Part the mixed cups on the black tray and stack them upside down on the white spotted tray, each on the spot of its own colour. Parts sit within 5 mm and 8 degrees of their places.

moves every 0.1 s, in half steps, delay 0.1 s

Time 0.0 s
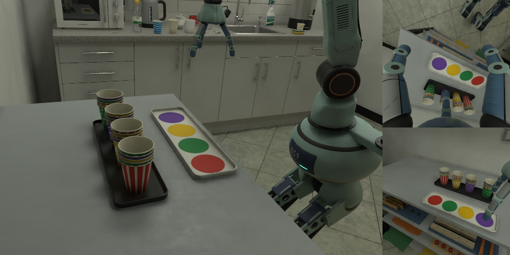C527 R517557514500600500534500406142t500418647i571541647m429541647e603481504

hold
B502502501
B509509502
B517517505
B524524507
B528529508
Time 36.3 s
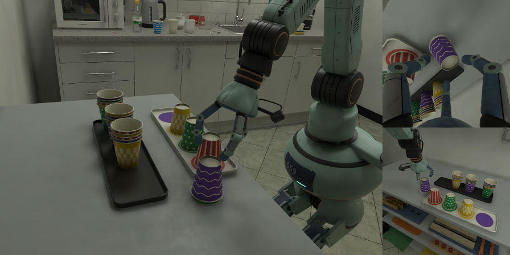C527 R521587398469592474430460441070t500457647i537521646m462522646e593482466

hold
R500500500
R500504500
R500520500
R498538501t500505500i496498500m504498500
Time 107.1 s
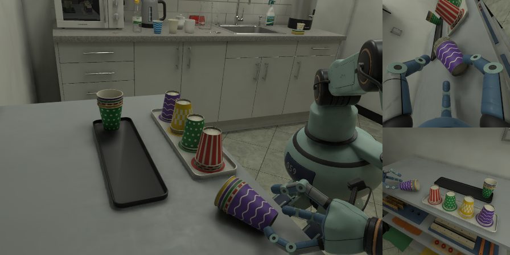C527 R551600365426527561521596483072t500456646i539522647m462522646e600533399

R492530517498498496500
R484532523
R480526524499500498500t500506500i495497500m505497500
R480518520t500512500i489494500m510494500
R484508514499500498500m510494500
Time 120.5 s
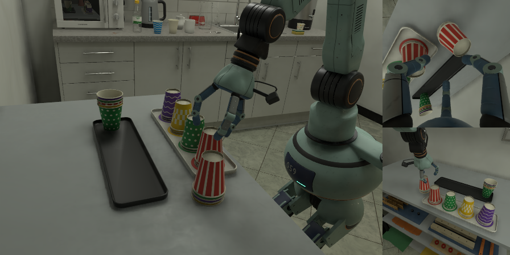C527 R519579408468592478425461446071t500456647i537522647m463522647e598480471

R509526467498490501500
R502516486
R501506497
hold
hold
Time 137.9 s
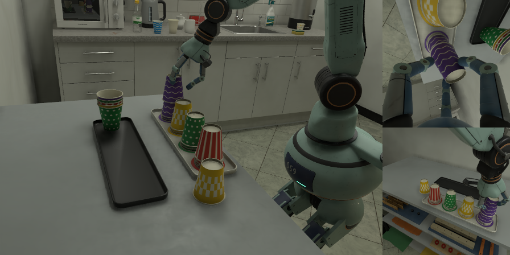C527 R495580496459591505409459510054t500465647i530517646m469517647e595480477

R500538500
R500526500t500495500i501502500m499502499
R500514500t500493499i502504500m497503499
Ri503504500m497503499
Rt500497500i503503500m497503500
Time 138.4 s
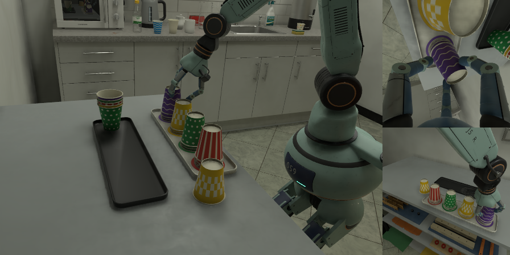C527 R495591496458591505410458510060t500461647i533519646m468520646e590482478

Rm497501500
Ri502500500m498500501
Rm498499501
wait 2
R501476497500494500500
R502450490500490500500
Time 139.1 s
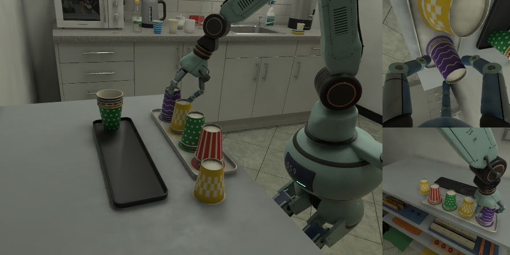C527 R495591496459591505410458510068t500458647i536521646m463521647e590482478

R511434466501484497500
R520432438501480497500t500499500i502501500m499501500
R526454413501478497500
R529478399500478496500
R529494395498478496500
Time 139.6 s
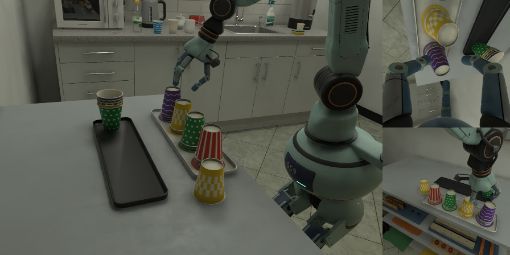C527 R499577484459591500409459496069t500457647i537522646m463521647e602479476

R531498394499478498500
R533500393499476498500
R532500391497476497500
R532500391497476497500
R533498393497478499500
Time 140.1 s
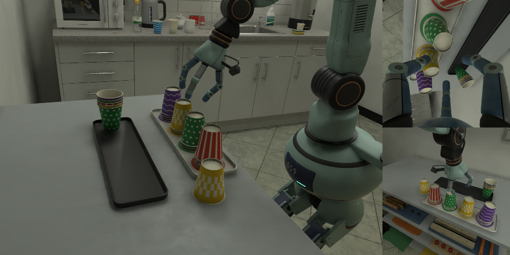C527 R506575457462592493410461478070t500457647i537522646m463522647e607478476

R532498391497478499500
R530500392497476499500
R530500392497476499500
R532500391498478501500
R532504391498478501500
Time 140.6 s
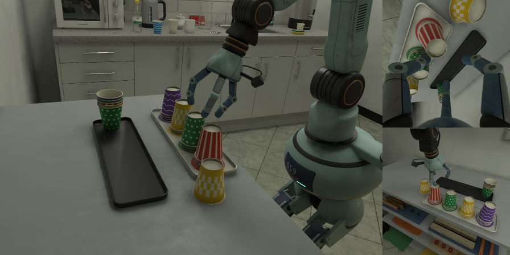C527 R514575428465592484417462460070t500457647i537522646m463522647e604478476

R530514396496476500500
R526542411496476500500
R518564433496478502500
R510564460498484501500
R504552485498490501500
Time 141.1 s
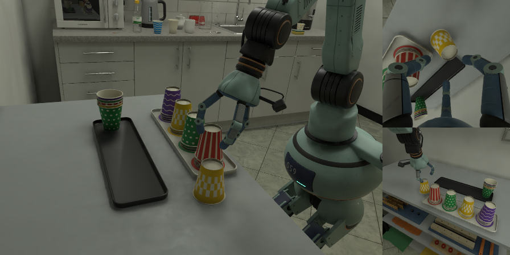C527 R522583400468592476428460443070t500457647i537522646m463522647e596481468

R501528497498494501500
R500510500
hold
hold
R503522501
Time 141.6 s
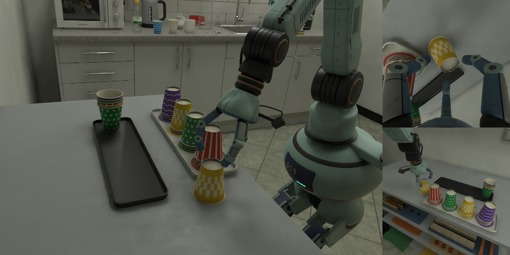C527 R522590398469591474431459440070t500457647i537522646m463522647e593482466

R503542503t500505500i496497500m504497500
R501542502
R500532500t500506500m504497500
R500518500t500504500i496498500m505498500
Rt500502499i498499500m503499499
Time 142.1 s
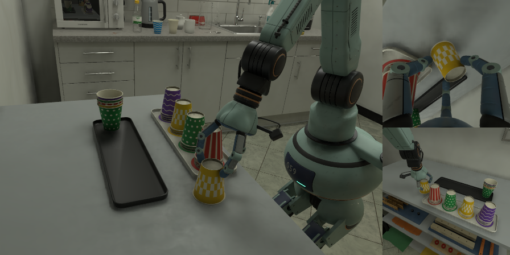C527 R523598398469591474431460440062t500462647i534520646m466519647e589484463

Rt500503499i496498499m505498499
Rt500503499i496498499
Rt500503499i495497499m505498499
R500496500
R501476502t500501500m504498499
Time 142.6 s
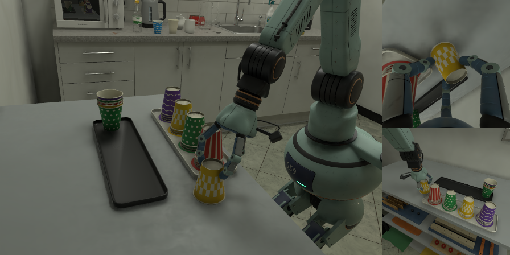C527 R523598398469591473431459440056t500466646i533518646m468518646e589484462

R500452500
R502422499499508498500
R502400499499516498500t500498501i498501501m501501501
R499396512502518499500m502501501
R493402532502520499500i497501501
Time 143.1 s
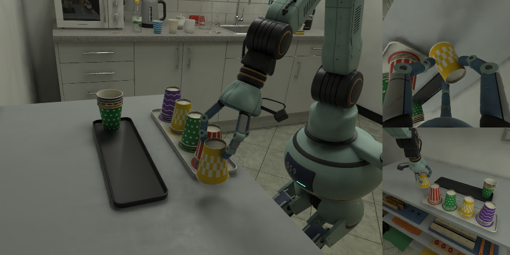C527 R523582398468591475428460444054t500467646i532517646m468517646e596481468

R484428562501520497500i497500500
R479458589501522497500
R476484601502522499500i497499499m503500499
R474498606502522499500i496499499
R472502607502522499500m504500499
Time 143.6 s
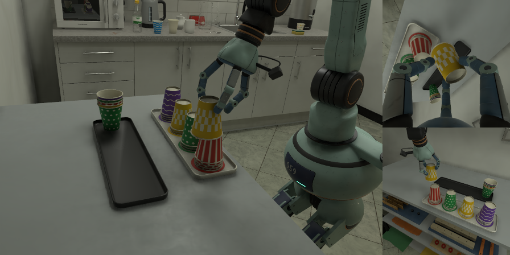C527 R519566413466592481419461457056t500465647i532518647m468518647e606478478

R472502607503522501500
R475504608503522501500
R474504606501522502500m504499499
R472504607501522502500i496499499
R471504605503520501500m504499499
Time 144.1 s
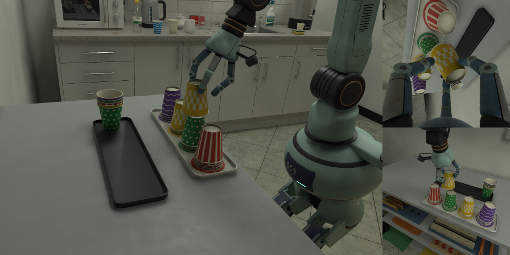C527 R512566446463592489411461476055t500465647i531518647m468518647e613477479

R475506604503520501500m504499499
R476508597501520502500i496499499
R480514573501516502500m505499499
R487518548503512501500i495500499
R496512524
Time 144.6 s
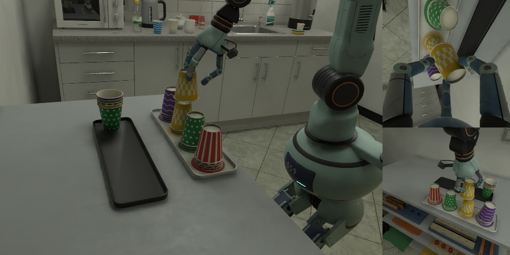C527 R506568471460592495409460492054t500465647i531517647m469518647e612478476

R499504507
Rm505499499
hold
R500504500
R501522497499500503500m505498499
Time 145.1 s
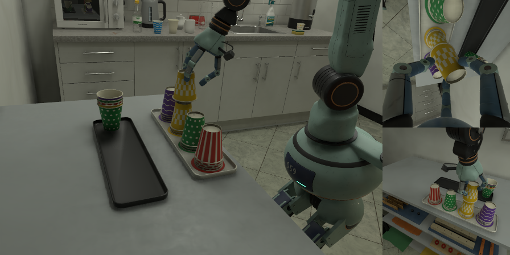C527 R505569474460592497409460494054t500465647i531518647m469518647e611478476

R500544496i496499498
R501562497499500503500
R499570498499500503500m504499499
R499566498i496499499
R500554500
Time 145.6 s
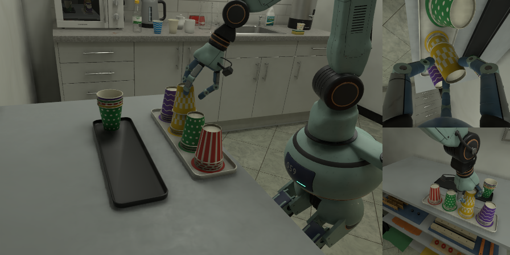C527 R505580474458591497409458494053t500465647i530518646m470517646e606478476

R500538500i496499500m504500499
R500524500t500493500i501502500m499503499
R502514499i503503500m497504499
R500506500t500494500i503503500m497504500
Ri503502500m497503500
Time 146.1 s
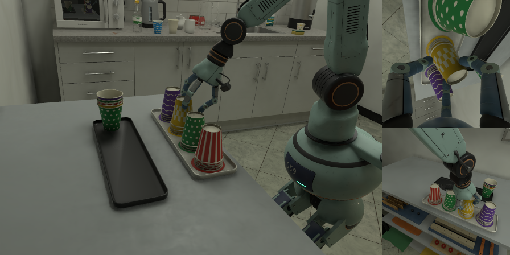C527 R505591474458591497410458494061t500460647i533519646m468519646e600479475

Rm497501501
hold
Ri502500501
hold
Rm500499500
R500496500
R497474499500496500500
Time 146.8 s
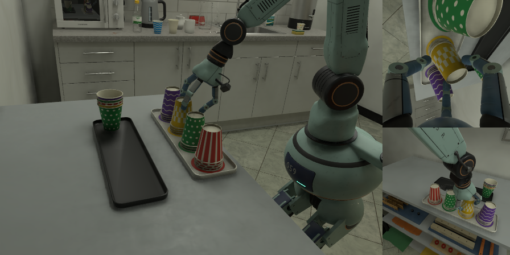C527 R505591474458591497410458494068t500458647i537521647m464522647e600479475

R488452499504492498500
R463436497517476494500
R434434495529460491500t500494500i505503500m495503500
R406454492534452487500t500484500i513508500m486508500
R392480490533450485500
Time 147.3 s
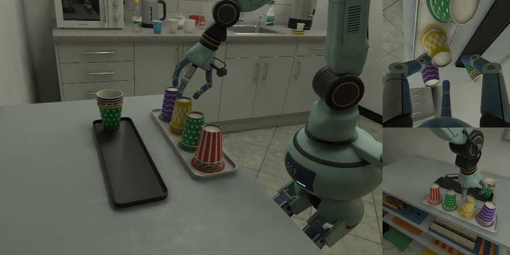C527 R499580473461592499410461478068t500458647i537521647m463521647e599480475

R386494491531448486500
R384498491529448487500
R386498491528448485500
R386498491527448483500
R388498490523450483500
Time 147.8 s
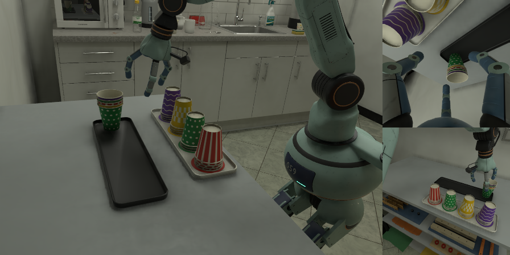C527 R470576472473596510429487431098t500443647i549529647m450529647e568493473

R397498490521454484500
R420498493516464486500
R447498495509476491500
R475498498505488498500
hold
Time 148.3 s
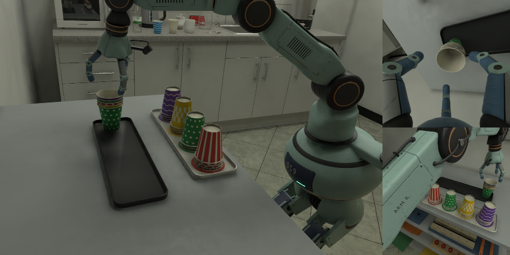C527 R444576470484597519464512407099t500443647i550529647m450529647e541520470

R497500499
hold
hold
R501522497
R502546495
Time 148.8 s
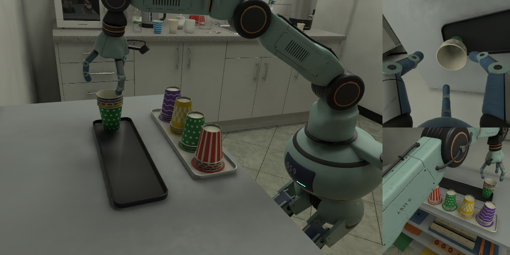C527 R443576470483597520466513407099t500443647i550529647m450529647e540523470

R500568496
R499580498t500505500i497498500m504498500
R500576500
R500562500t500511500i492495500m509495500
R500542500t500509500i490494500m510494500
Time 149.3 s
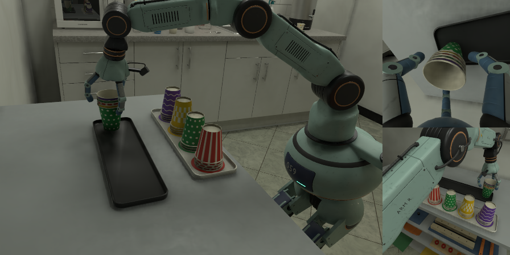C527 R443591469483597520466513407096t500445647i549528647m451528647e540523469

R500526500t500507500i490494500m510494500
R500514500t500511500i490494500m510494500
Rt500501500i499499500m501499500
Rt500505499i494497499m506497499
Rt500506499i492495498m508496498
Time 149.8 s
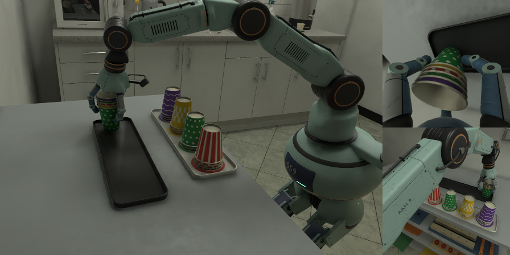C527 R443600469483597520466513407067t500458647i536521647m464521647e539524469

hold
R500496500m507496499
R500474500i493496498
R505448496497500497500
R524434476491498489500
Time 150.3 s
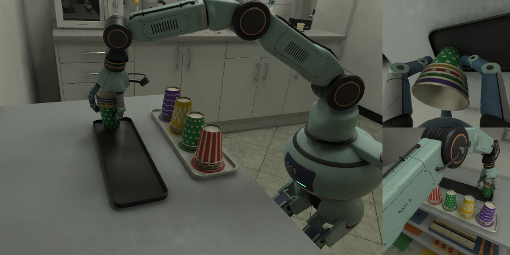C527 R443599469483597520466513407061t500461646i534519646m467519646e540523469

R547438454484496479500i493497499
R569462434479496474500
R581488421479496472500
R587502416479496472500
R585506417479496472500
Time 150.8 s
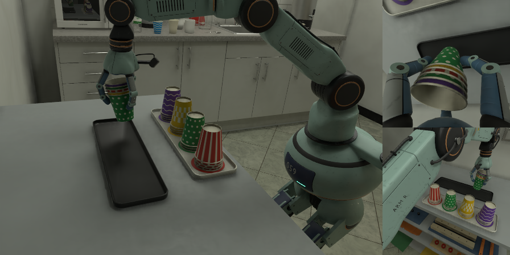C527 R455586457497600507469506405061t500461646i534519646m467519646e544518467

R587508416477496473500
R587508416476496471500
R586506415477496473500
R585508417477496473500
R585506417475498474500
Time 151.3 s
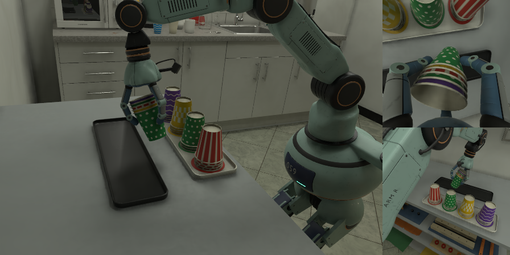C527 R481587432523596485473492404061t500461646i533519646m467519646e550511463

R587508416475498474500
R587508416475496474500
R586508415474496472500
R585508415475498474500
R587508416475498474500
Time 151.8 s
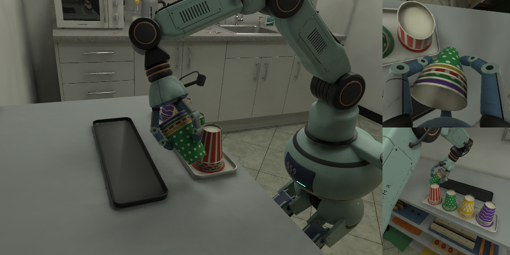C527 R505588408545583466472477407061t500461646i533519646m467519646e554508458

R587506416475496474500
R585510417475498474500
R584522418475498474500
R577534423474498477500
R556552444477500479500
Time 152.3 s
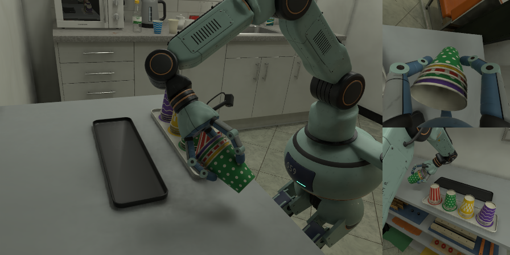C527 R525590387560564452468464412061t500461646i533519646m467519646e556509451

R535566466481500482500
R517560484485500487500
R506542493490500492500t500505499m507498499
R502522499
hold
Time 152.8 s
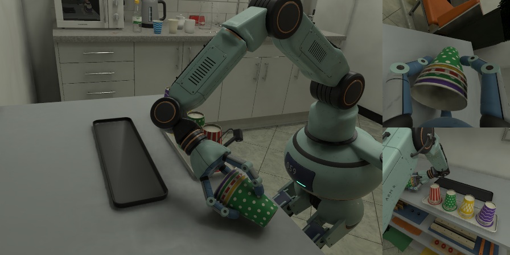C527 R537604376570544443462455419061t500461646i533519646m467519646e550519445

R501502502
hold
hold
hold
R499508498498502496500
R500516496497502493500t500503500i495498499m505497499
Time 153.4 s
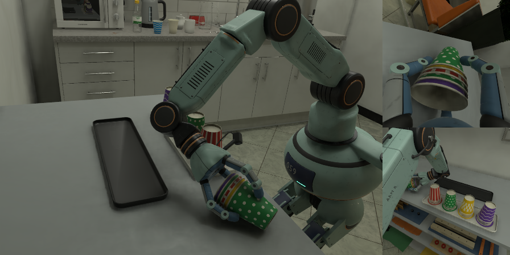C527 R537605376570543443462454420061t500462646i533519647m467520646e550520445

R499514498t500501500i498499500m502499500
Rt500499500i501501500m499501500
Rt500497500i503502500m497502500
Rt500495500i504503500m496503500
Rt500485500i512507500m487507500
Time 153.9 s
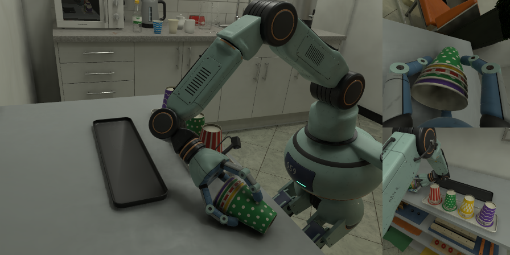C527 R537607376571540441460454421063t500461646i535520647m466520647e548523445

Rt500487500i511506500m489506500
Rt500491500
hold
hold
R500496500t500495500i503502500m497501500
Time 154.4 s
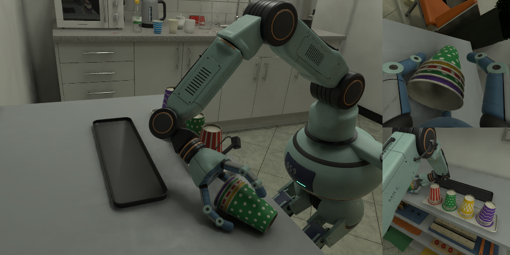C527 R537607376570540441460454421090t500447647i546527647m454527647e548522445

R502478499
R502458499500498504500
R505448496505496522500t500499500
R510450493513492538500
R517458490518488549500t500501500
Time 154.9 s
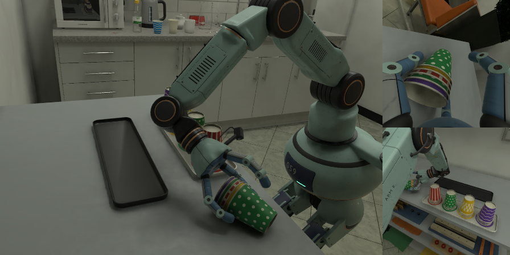C527 R537600375568546443464453419097t500442647i549529647m451528647e553516446

R517468488520486554500
R518472485524482557500
R518474485526480556500
R519474485527480554500
R521476484529478553500t500506500i495497500m505497500
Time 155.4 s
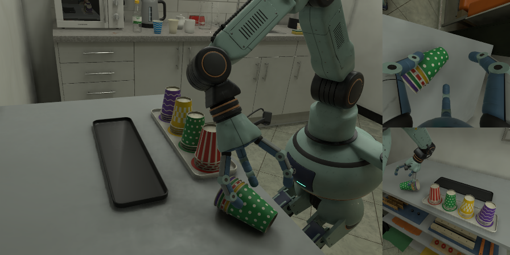C527 R541592372543583465499461408097t500443647i549529647m451528647e571499447

R521478484530478550500t500512500i490494500m510494500
R521478484531476549500i490494500
R523480483535476548500t500504500i496497500m504498500
R524488480537476547500i499499500m501500500
R524498480540476545500t500504499i495497499m506497499
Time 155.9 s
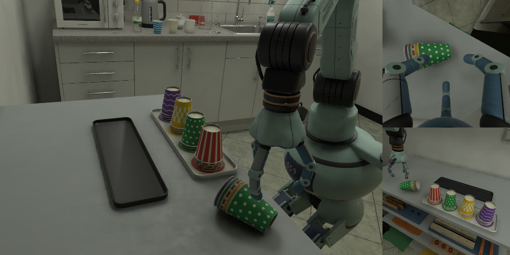C527 R545587369507600493529492405077t500454647i541524647m460523647e584494442

R524506480542476544500t500503500i498499500m502499500
R519518483543478542500t500504500i495497500m504497500
R514528487544478539500t500500501i501500500m499501500
R511534491548478538500t500499500
R508534494551480539500i502501500
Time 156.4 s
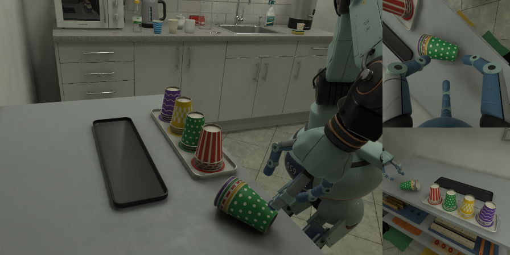C527 R550588365466590527543541419069t500457646i537521647m463521647e592501426

R506534495552482536500
R505536498551484534500
R504536498552488531500
R502534499551490530500
R500528500541494523500
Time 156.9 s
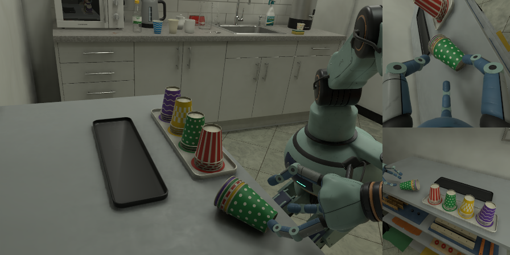C527 R551595364435554553534583456072t500455646i538522647m462522646e598521406

R501520502528496518500
R499510503515498509500
hold
hold
hold
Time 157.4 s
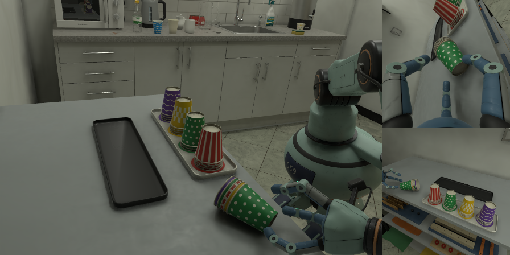C527 R550600365426527561521596482072t500455646i538522647m462522646e600533399

R494516507499498498500
R490530516
R482532524497498499500
R478528523497498497500t500506500i495497500m505497500
R480518520t500512500i489494500m510494500
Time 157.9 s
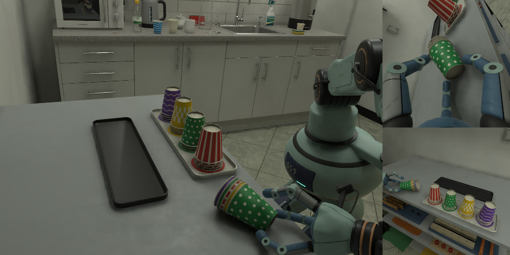C527 R548606368425529560522596482072t500456646i538522647m462522646e598533399

R484510514t500512500m510494500
R490504507t500502500i496498500m503498500
Rt500502499i495497498m505497498
Ri495498498
Rt500505499i493497498m507496498
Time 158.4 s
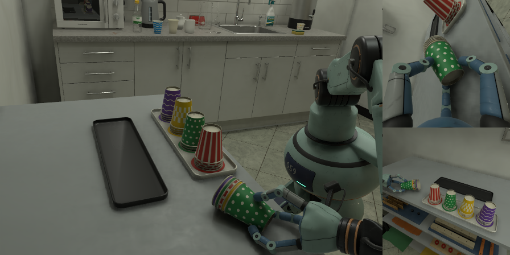C527 R545607371425530559523595481055t500465646i531517646m469518646e596532400

R500498500499500498500t500505499
R497490503493500490500m506497499
R493482508484500479500
R486468513473500466500
R479458516468498458500m507497499
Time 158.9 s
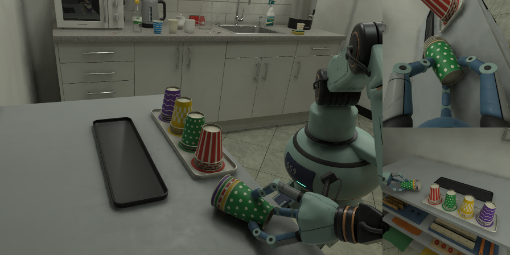C527 R544605372429542556533591474053t500466646i530517646m469517646e595526403

R472454521466500454500
R470458525466500454500
R466462527464500455500
R463464530464500455500
R455468536465500452500
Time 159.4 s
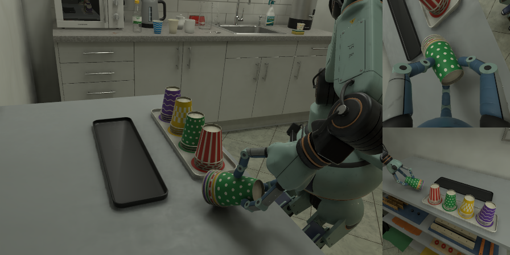C527 R537595377455582535564557449053t500466646i530517646m469517647e588502426

R448474541465500452500
R442482546466500454500
R438490548467500456500
R443500544471500460500
R451510538475500465500m507499499
